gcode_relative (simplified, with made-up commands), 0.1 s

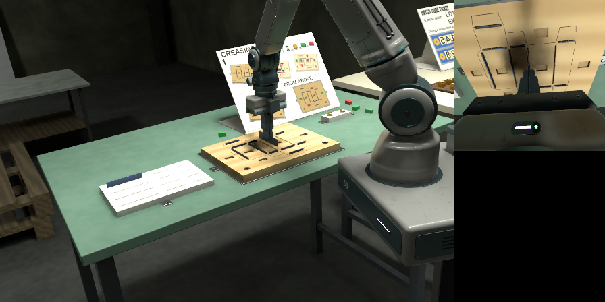R 299 -334 58, 1 0 -100, -93 -36 -1, 1. Base. Camera 554 857 517, -10 -92 -38, -98 15 -10

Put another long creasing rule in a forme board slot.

G91 G1 X-0.3 Y0.4 Z-3.1 A0.0 B0.0 C0.0 S0.0
